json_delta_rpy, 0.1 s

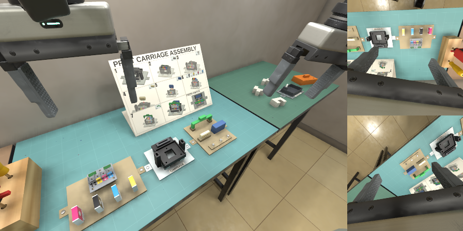R 308 -359 285, 10 14 -98, 14 98 16, 110. L 339 38 322, 0 0 -100, 0 100 0, 110. Base. Camera 121 -26 452, 73 -23 -65, -30 -95 0

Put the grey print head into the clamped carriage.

{"right": {"position": {"x": 3.9, "y": -8.4, "z": -8.3}, "rotation": {"roll": 1.4, "pitch": -0.4, "yaw": -0.4}}}
